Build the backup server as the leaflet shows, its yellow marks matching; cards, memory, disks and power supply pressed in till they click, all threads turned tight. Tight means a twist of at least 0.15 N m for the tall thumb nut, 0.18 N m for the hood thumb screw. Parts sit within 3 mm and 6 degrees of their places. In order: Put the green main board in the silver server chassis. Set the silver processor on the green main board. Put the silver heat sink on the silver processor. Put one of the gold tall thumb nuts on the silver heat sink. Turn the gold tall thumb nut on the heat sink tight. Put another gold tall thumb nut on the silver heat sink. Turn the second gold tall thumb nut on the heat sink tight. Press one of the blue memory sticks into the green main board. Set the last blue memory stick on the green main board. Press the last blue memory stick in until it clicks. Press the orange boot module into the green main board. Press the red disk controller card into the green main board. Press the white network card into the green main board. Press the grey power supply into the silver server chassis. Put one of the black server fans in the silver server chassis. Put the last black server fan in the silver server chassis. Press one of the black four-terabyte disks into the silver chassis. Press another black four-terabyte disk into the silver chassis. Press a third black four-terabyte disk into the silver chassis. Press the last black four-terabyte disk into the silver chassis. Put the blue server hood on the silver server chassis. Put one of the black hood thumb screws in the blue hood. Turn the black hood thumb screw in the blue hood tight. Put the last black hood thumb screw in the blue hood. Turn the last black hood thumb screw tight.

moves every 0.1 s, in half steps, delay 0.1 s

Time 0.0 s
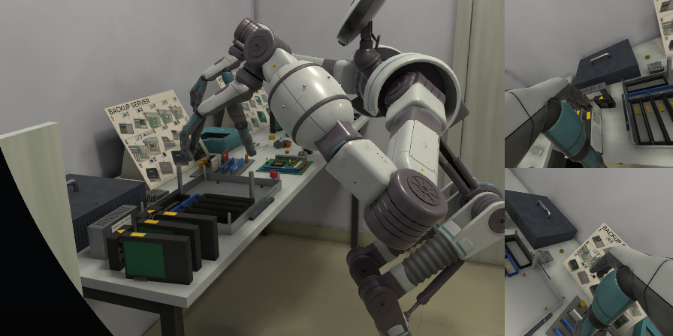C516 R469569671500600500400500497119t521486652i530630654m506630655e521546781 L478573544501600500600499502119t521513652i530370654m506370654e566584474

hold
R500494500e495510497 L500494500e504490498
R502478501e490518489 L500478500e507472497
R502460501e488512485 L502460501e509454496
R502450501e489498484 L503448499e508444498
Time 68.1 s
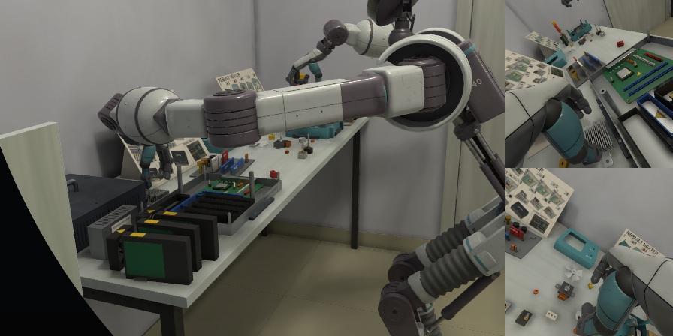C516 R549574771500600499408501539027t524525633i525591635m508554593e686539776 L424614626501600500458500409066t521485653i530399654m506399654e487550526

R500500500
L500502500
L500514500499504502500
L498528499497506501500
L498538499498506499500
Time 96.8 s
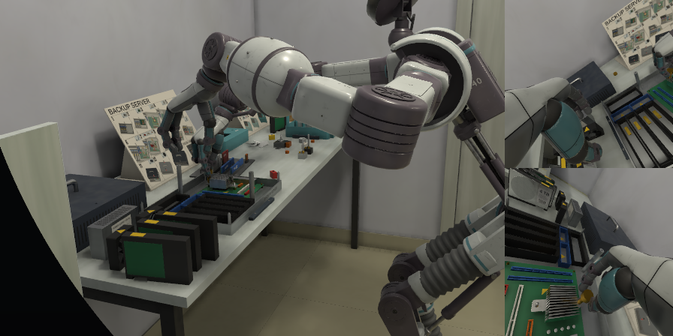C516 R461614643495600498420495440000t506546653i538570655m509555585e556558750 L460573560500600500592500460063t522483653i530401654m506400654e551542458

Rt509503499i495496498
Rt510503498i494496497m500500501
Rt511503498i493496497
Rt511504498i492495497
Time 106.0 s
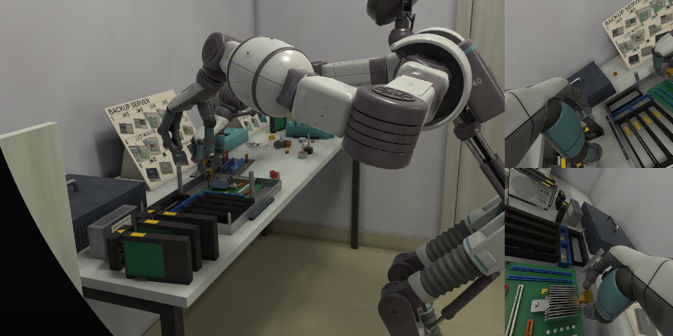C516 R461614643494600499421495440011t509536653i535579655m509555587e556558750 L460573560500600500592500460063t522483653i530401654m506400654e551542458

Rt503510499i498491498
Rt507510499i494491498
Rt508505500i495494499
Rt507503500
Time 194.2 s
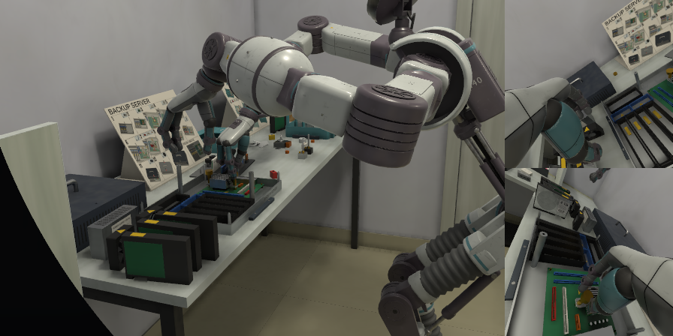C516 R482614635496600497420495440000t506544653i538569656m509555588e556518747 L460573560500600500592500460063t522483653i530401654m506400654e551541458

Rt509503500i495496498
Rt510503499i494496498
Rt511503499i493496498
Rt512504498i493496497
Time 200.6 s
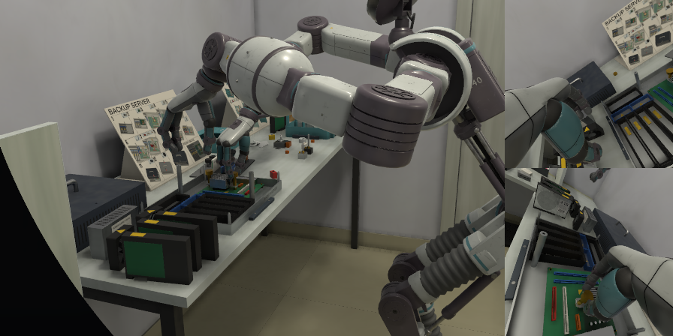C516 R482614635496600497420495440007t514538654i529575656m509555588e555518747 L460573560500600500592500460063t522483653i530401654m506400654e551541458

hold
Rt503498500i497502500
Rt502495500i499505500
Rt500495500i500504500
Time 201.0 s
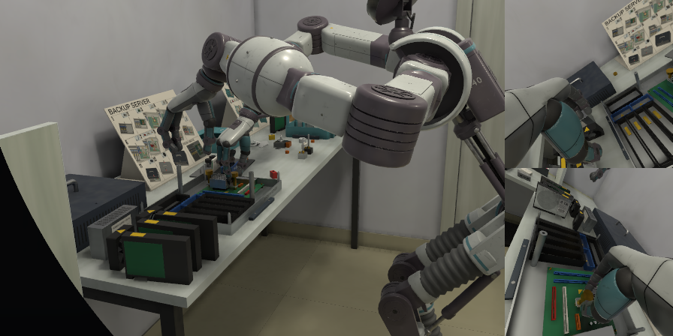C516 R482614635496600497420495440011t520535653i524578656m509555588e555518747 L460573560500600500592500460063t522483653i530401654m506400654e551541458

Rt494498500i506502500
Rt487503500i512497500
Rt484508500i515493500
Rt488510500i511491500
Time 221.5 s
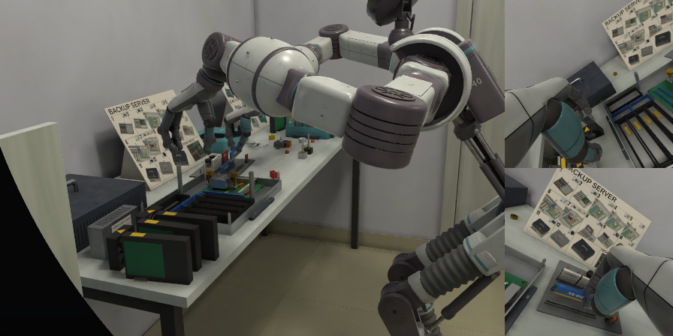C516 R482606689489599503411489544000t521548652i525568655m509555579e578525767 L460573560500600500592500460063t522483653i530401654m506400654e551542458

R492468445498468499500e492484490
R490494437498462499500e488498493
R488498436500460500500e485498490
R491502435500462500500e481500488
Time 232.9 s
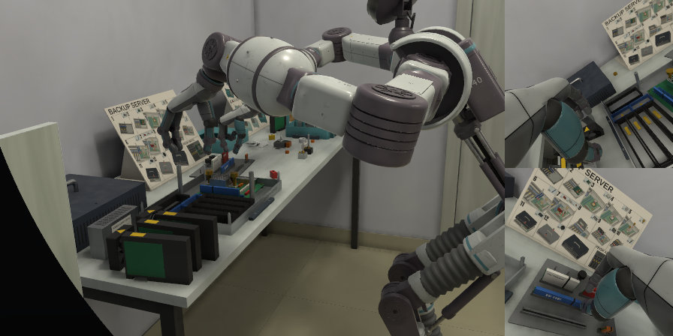C516 R477613700491600503411490545006t521539653i524577655m509554593e582530769 L460573560500600500592500460063t522483653i530401654m506400654e551541458

R500538500
R500534500e494512499
R500526500
R500512500
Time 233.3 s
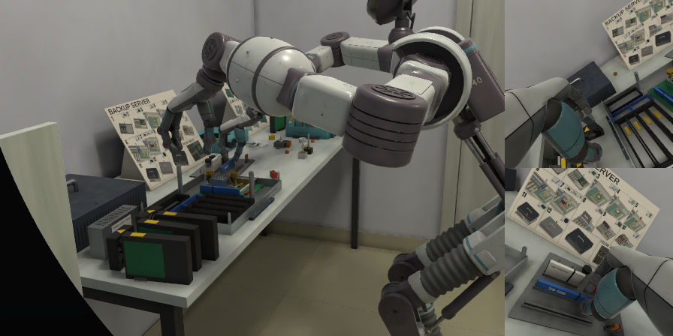C516 R476621700490599503411490544006t521539653i524577655m509554593e581534769 L460573560500600500592500460063t522483653i530401654m506400654e551542458

hold
hold
hold
Rt500502500i500498500
Rt500506500i500494500
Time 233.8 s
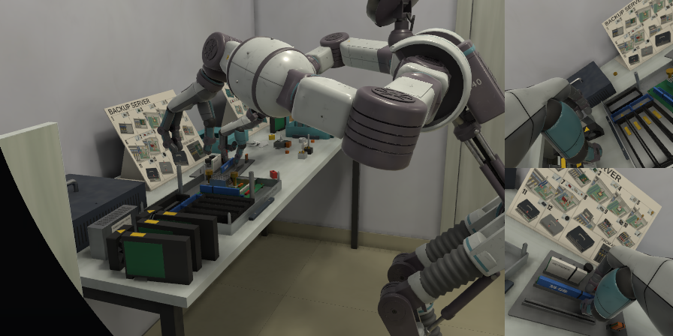C516 R476622700490599503411490544006t521539653i524577655m509554593e580535769 L460573560500600500592500460063t522483653i530401654m506400654e551542458

hold
Rt500505500i501494500
Rt500505500i501494500
Ri501494500
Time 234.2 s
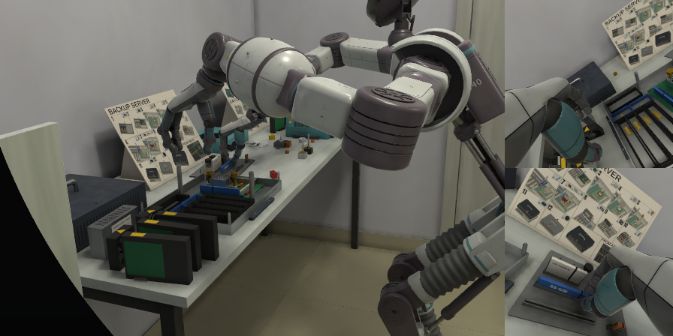C516 R476622700490599503411490544000t521545653i524571655m509554593e580535769 L460573560500600500592500460063t522483653i530401654m506400654e551542458

Rt501506498i501493497
Rt502518493i503481492m500500497
Rt504530487i506470485m500499496
Rt504533484i506467483
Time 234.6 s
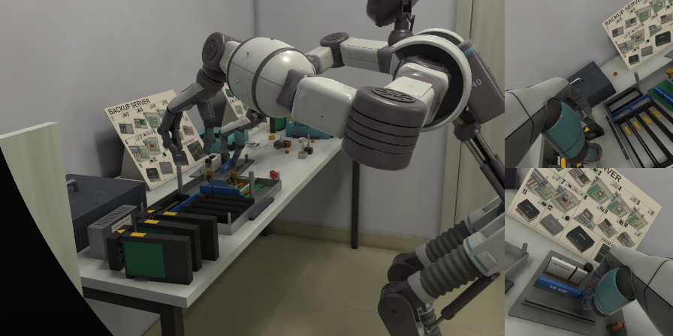C516 R476622700490599503411490544000t521547653i525568655m509554591e580535769 L460573560500600500592500460063t522483653i530401654m506400654e551542458

Rt505533485i507467483m500500496
Rm500500496
Rm500500496
Rm500500496
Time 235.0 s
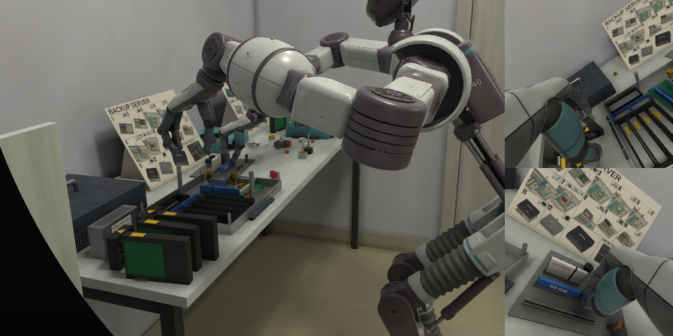C516 R476622700490599503411490545000t521548653i525568655m509554586e580535769 L460573560500600500592500460063t522483653i530401654m506400654e551542458

hold
R500498500m500500496
R500482500
R500462500m500501497
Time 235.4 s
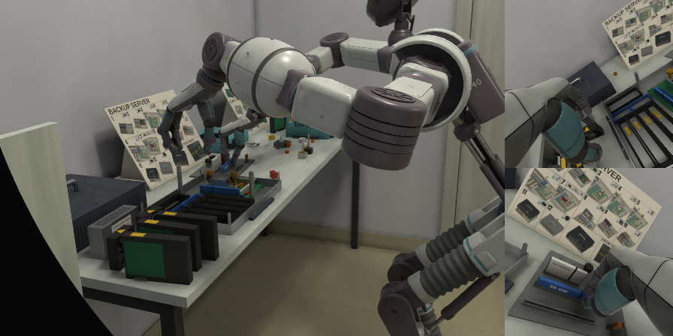C516 R476622700490599503411490544000t521548653i525568655m509554582e580535769 L460573560500600500592500460063t522483653i530401654m506400654e551542458

R501438498e507462500
R500422496
R497406489501494498500m500501499
R497408479501486498500e509450496
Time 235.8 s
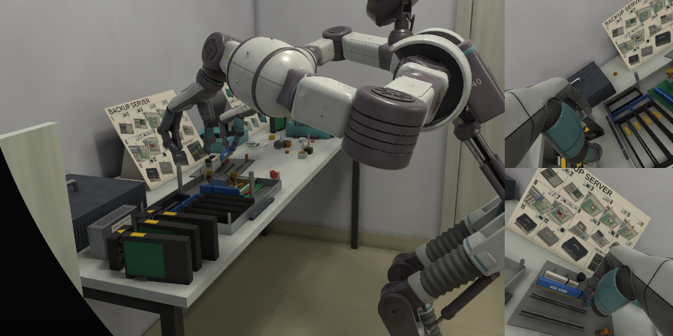C516 R476608700490599503411490544000t521548653i525568655m509555580e582528769 L460573560500600500592500460063t522483653i530401654m506400654e551542458

R493434458502476501500
R492468441502468501500
R490492433502462501500
R489498434502460501500e483496489
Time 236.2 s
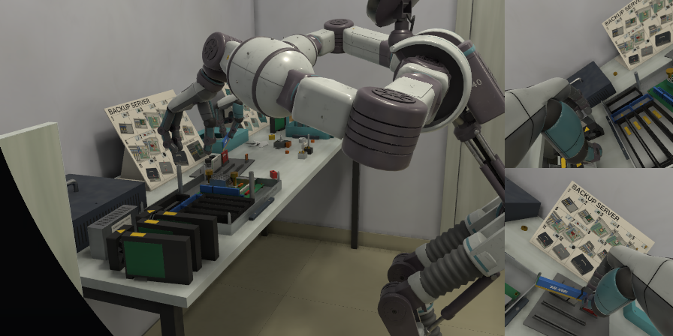C516 R475597690489599503404489527000t521548653i525568655m509556579e582521768 L460573560500600500592500460063t522483653i530401654m506400654e551542458

R489500434502460501500e479492485
R490498433502460501500e477492483
R491502431502460501500e478498486
R490500433501460503500e476498482
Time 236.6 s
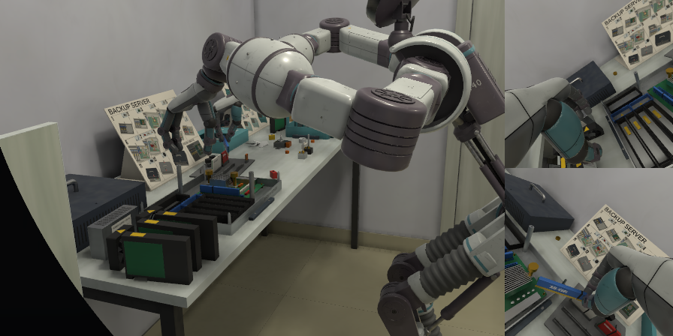C516 R473597676488599502401488498000t521548653i525568655m509556579e577520765 L460573560500600500592500460063t522483653i530401654m506400654e551543458

R490504433501460503500e474498481
R489502434501462503500
R489500434502462501500
R490502433500460500500
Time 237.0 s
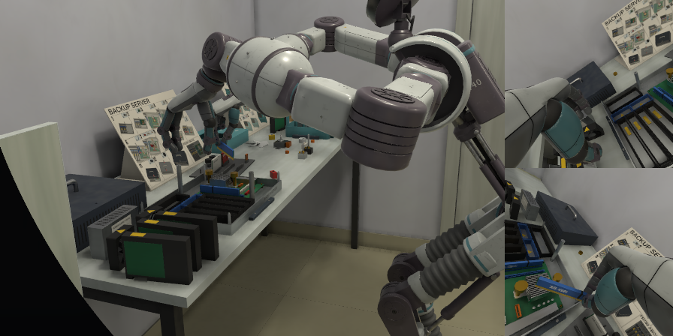C516 R471597662486599500405487470000t521548653i525568655m509556579e572519761 L460573560500600500592500460063t522483653i530401654m506400654e551542458

R490500433500460500500e467486470
R490500433502460501500e465484466
R490500433501460503500e462486462
R490502433501462503500e462490462
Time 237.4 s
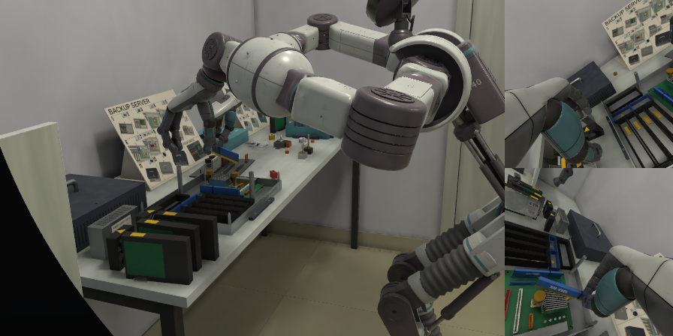C516 R469597648487599498418488444000t521548653i525568655m509556579e564516755 L460573560500600500592500460063t522483653i530401654m506400654e551542458

R489500434502462501500
R489502434502462501500
R488512433500462500500
R489530439500464500500
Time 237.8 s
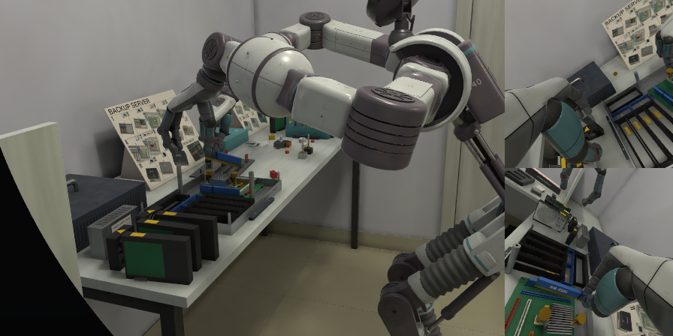C516 R466597634486599496436488424000t521548653i525568655m509556579e556514746 L460573560500600500592500460063t522483653i530401654m506400654e551542458

R494554461500476500500e465548473
R498570485500488500500e480540487
R500564496
R500546500499500502500
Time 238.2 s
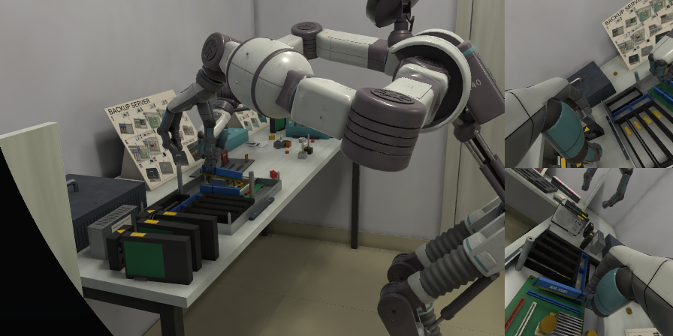C516 R465609627488599494449489415000t521548653i525568655m509556579e549523741 L460574560500600500592500460063t522483653i530401654m506400654e551543458

R500522500
hold
hold
hold
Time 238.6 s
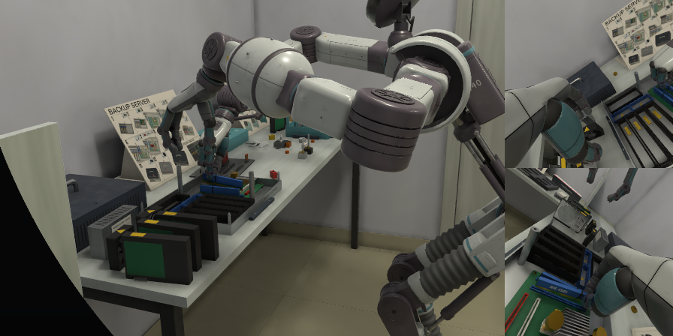C516 R465613626487599494449488415000t521548653i525568655m509556579e548527741 L460573560500600500592500460063t522483653i530401654m506400654e551543458

R499504502498504499500
R499508502498506499500
R499514502498506499500
R500514500t507532485
R500516500
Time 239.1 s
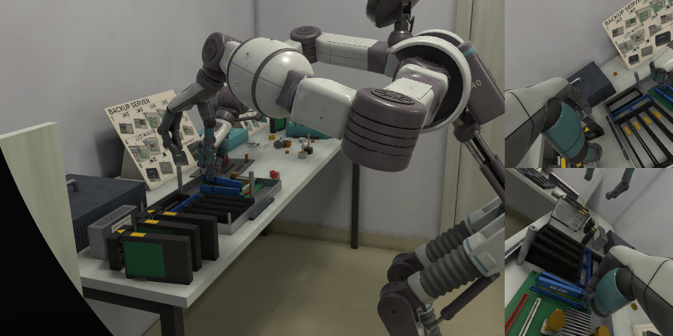C516 R465614627487599493446487417000t521548653i525568655m509556579e548527741 L460573560500600500592500460063t522483653i530401654m506400654e551543458

R500514500
hold
hold
hold
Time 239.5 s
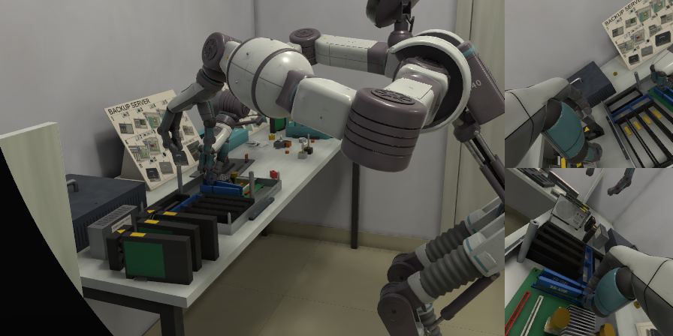C516 R465617627487599493446487417000t521548652i525568655m509556579e548529741 L460574560500600500592500460063t522483653i530401654m506400654e551543458

hold
R503500499
R504502498
R504502498
hold
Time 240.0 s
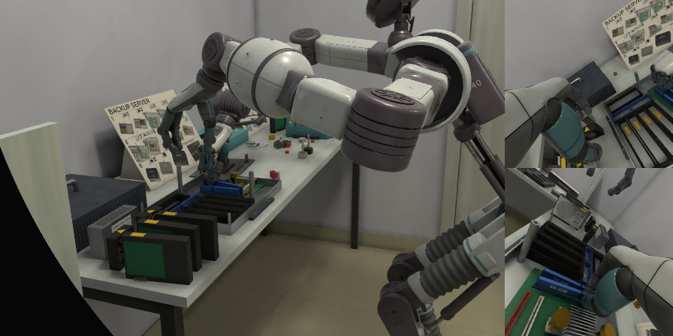C516 R465617627487599493446487417000t521548652i525568655m509556579e548529741 L460573560500600500592500460063t522483653i530401654m506400654e551543458

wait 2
Rt503517494i503482493
Rt500501500i500499500
Rt500499500i500501500
hold
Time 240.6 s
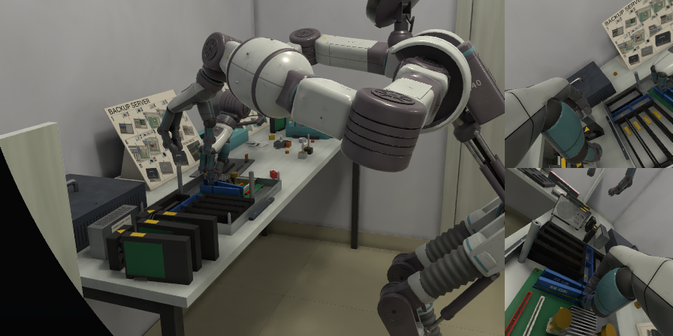C516 R466617626487599493446487417000t521546653i524569655m509556579e548529741 L460573560500600500592500460063t522483653i530401654m506400654e551543458

Rt501500499i500501499
Ri500501500
Rt501496500i499505500m500500501
Rt501495500i499507500m500501504
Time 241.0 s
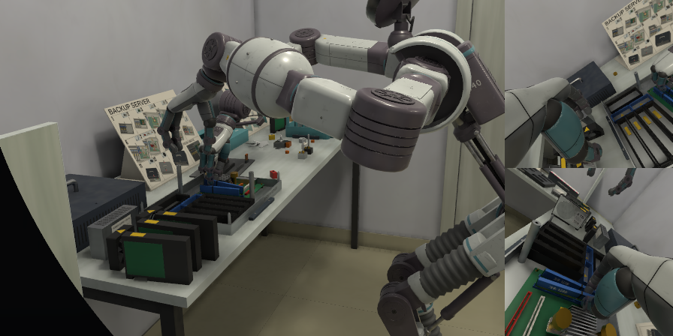C516 R466617626487599493446487417000t521545652i525570655m509556579e548529741 L460573560500600500592500460063t522483653i530401654m506400654e551543458

Rt501495500i499508500m500500506
R500500500t500496501i499508501m500496507
R500494500t500495501m500498508e501486498
R500482500i499508502m500501505e503480499
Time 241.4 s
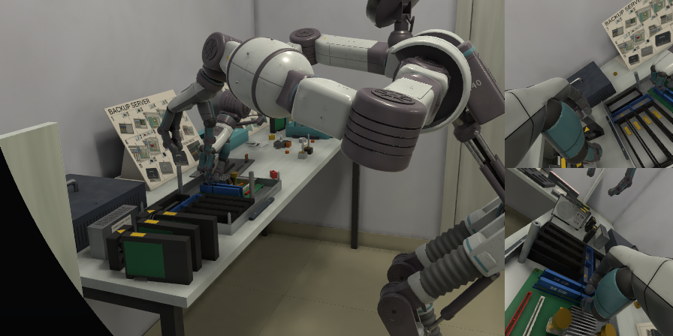C516 R466617627487599493446487417000t522543652i524573654m509554586e548529741 L460573560500600500592500460063t522483653i530401654m506400654e551543458

R500472500t500495502m500502505
R501474498t500500501i500500501m500500503
R500476500t499503500i500496500m500500502
Rt500503499m500500501
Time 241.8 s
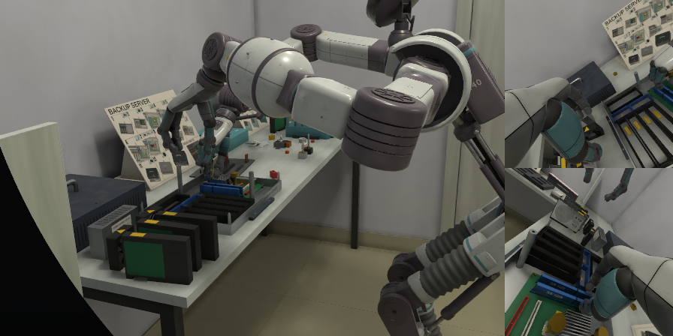C516 R466612626487599493446487417008t522538654i523579656m509554592e548525741 L460573560500600500592500460063t522483653i530401654m506400654e551543458

Ri500497499
Rt500501500
hold
R500492500500504500500t500496500i500504500
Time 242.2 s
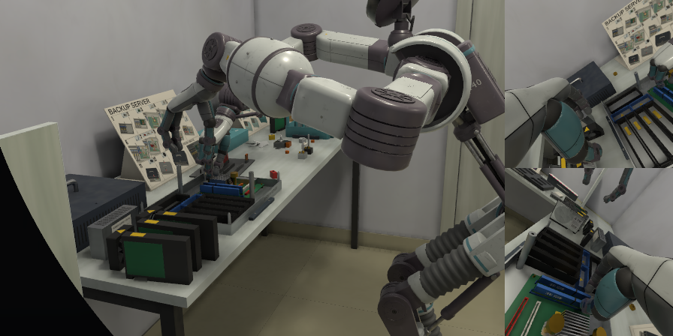C516 R466611627487599493446487417004t521541653i524575655m509555593e549525741 L460573560500600500592500460063t522483653i530401654m506400654e551543458

R501480498501510498500t500493500i499508500
R504474498499518497500t500492500
R505476496499528497500i499505500
R507482497499534497500e502478497
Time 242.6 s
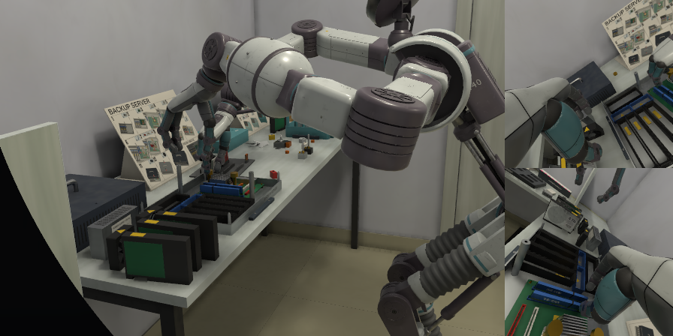C516 R466607626488599494438488423014t521534653i523582655m509555593e549521741 L460573560500600500592500460063t522483653i530401654m506400654e551543458

R506484494498538499500e499492497
R508488495498540499500
R508492495499540497500
R507490497499538497500
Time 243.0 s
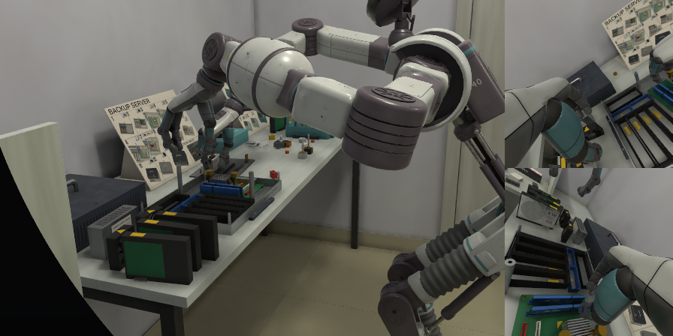C516 R468604626488599497419489443016t521533653i523583655m509555593e549520740 L460574560500600500592500460063t522483653i530401654m506400654e551542458

R508494495499538497500e489506488
R508494495499540497500e486502484
R508496495499540497500e481500474
R508498495499540497500e481498474
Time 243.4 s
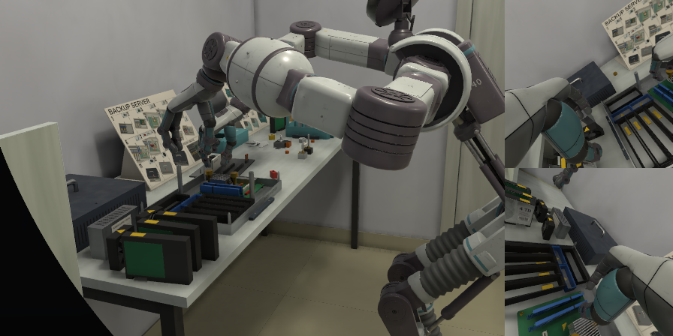C516 R469603625490599498406490468016t521533653i523583655m509555593e547521738 L460573560500600500592500460063t522483653i530401654m506400654e551542458

R508498495499540497500
R508500495499538497500
R508500495500538496500
R508504495500540496500e475496461
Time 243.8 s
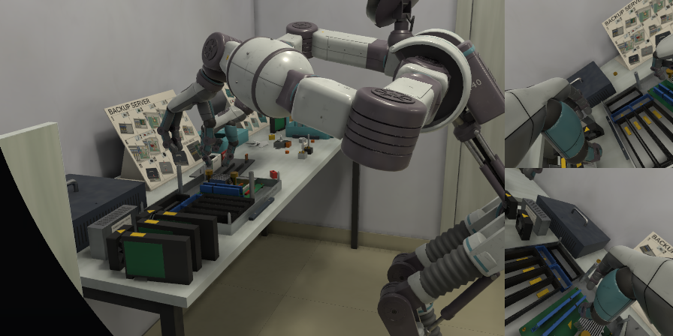C516 R470602625491600499400491496016t521533653i523583655m509555593e543522733 L460573560500600500592500460063t522483653i530401654m506400654e551543458

R508506495500540496500e474496458
R508510495500538496500e475502456
R509514496500538496500e474506458
R509524496502538497500e474512458
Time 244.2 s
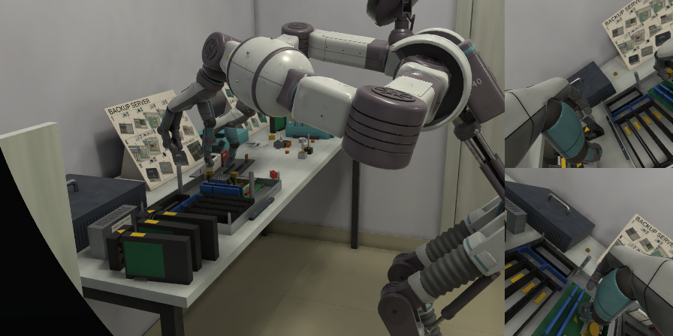C516 R472603624494600500403494524016t521533653i523583655m509555593e538522726 L460574560500600500592500460063t522483653i530401654m506400654e551542458

R507530497501534498500e477518462
R507538497501526498500e480526468
R504540498501516498500e485522479 Le500498500
R503532499
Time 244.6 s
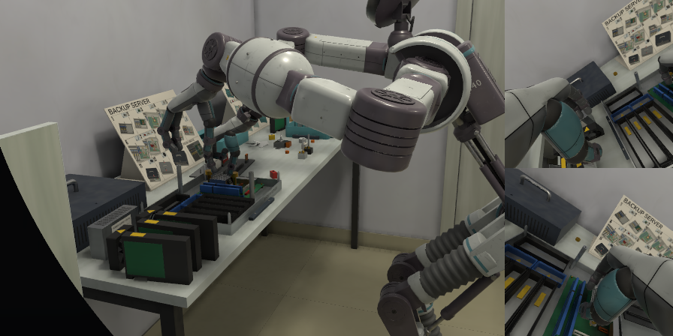C516 R474610623495600501411495545016t521533653i523583655m509555593e534526719 L460574560500600500592500460063t522483653i530401654m506400654e551543458

R500514500501502498500
hold
hold
R500508500
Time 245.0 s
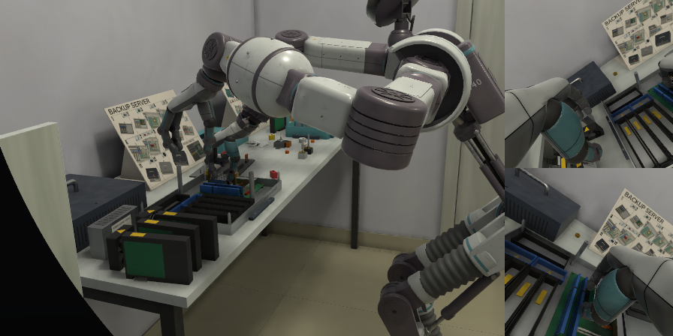C516 R474613623496600502412496546016t521533653i523583655m509555593e533528717 L460573560500600500592500460063t522483653i530401654m506400654e551542458

R500516500
R500514500
hold
hold
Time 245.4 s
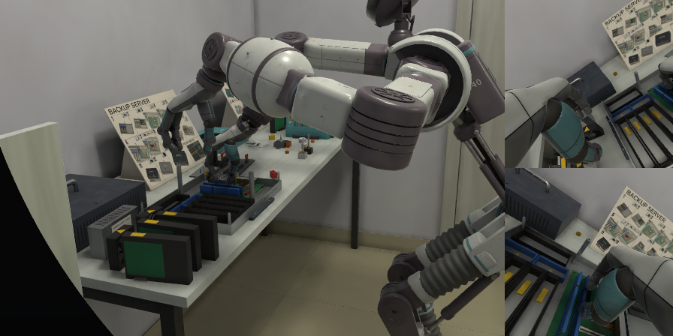C516 R474615623496600502411496546016t521533653i523583655m509555593e532530717 L460573560500600500592500460063t522483653i530401654m506400654e551542458

hold
R500508500
R500516500
R500520500
R501524503
R501530503502500501500
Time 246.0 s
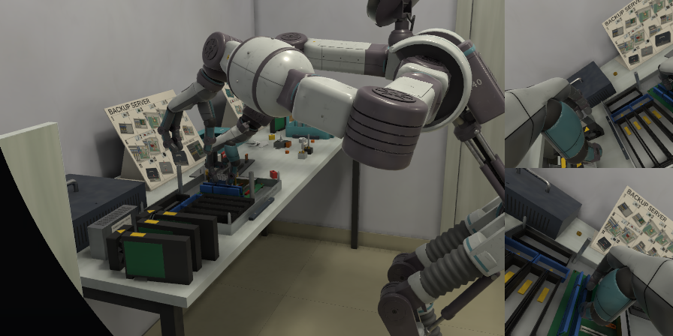C516 R474616623496600501411496546015t522534653i523583655m509555593e532531717 L460573560500600500592500460063t522483653i530401654m506400654e551542458

R498536503e495510492
R498540503t499497501
R498546503
R497552505t500496502
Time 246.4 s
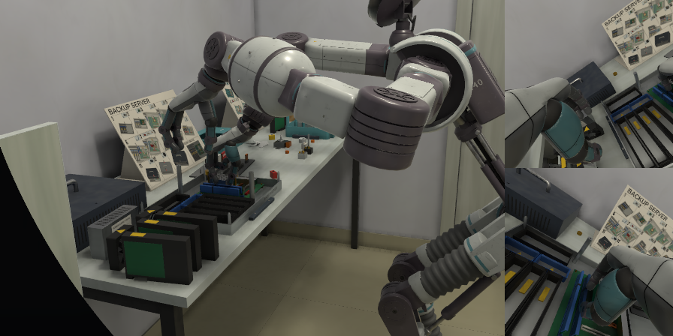C516 R474616623496600501411496546014t521535652i523583655m509555593e532531717 L461573560500600500592500460063t522483653i530401654m506400654e551543458

R497558505
Rt500495502
Rt500494502
R497550505i500499500
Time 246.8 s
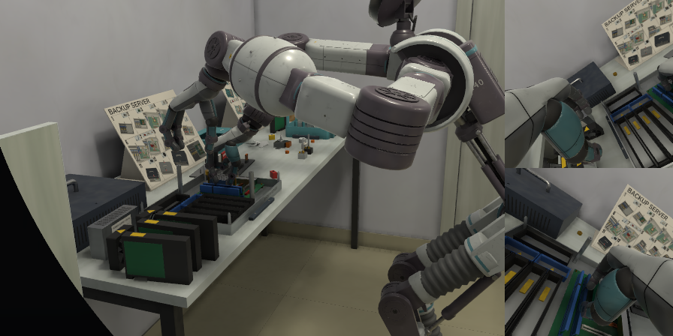C516 R474616622496600500411497546014t521536652i523584655m509555593e532531717 L461573560500600500592500460063t522483653i530401654m506400654e551543458

R497540505t500493503
R497532505
R500522504t500492502
R500514504t500492502e499496497
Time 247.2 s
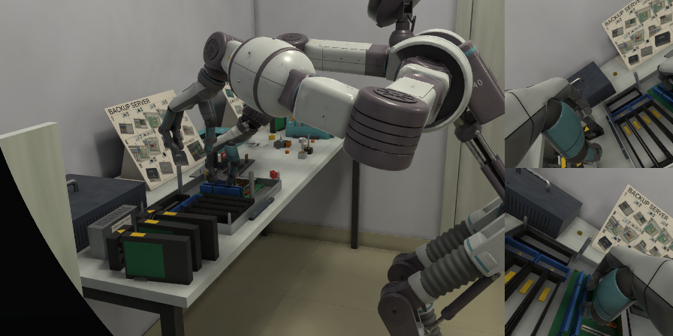C516 R474616623497600500411497546014t521535653i523583655m509555593e532531717 L461573560500600500592500460063t522483653i530401654m506400654e551543458

R501508503e499494497
Re496496491
hold
hold
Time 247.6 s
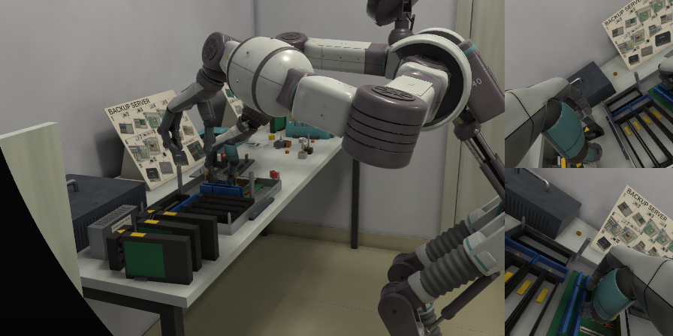C516 R473615623496600501412496546016t522533654i523583655m509555593e532530717 L460574560500600500592500460063t522483653i530401654m506400654e551542458

Rt498493500
hold
hold
R503506499
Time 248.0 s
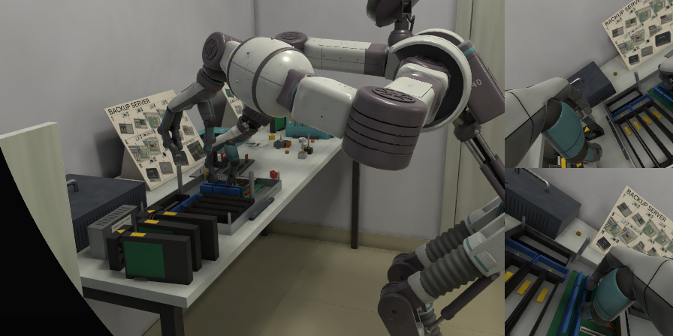C516 R474615623496600502412496546016t522533653i523583655m509555593e532530717 L460573560500600500592500460063t522483653i530401654m506400654e551542458

R503496499
R501484498
R500470500t500499500
R500462500t501504499
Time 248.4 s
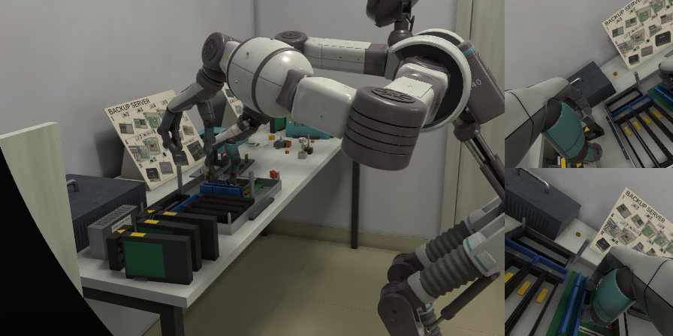C516 R474613623496600502411495546022t520527654i523583655m509555593e532529717 L460573560500600500592500460063t522483653i530401654m506400654e551542458

R500466500t501505499e505474503
R500472500t501504499 Le500500500
R500484500
hold
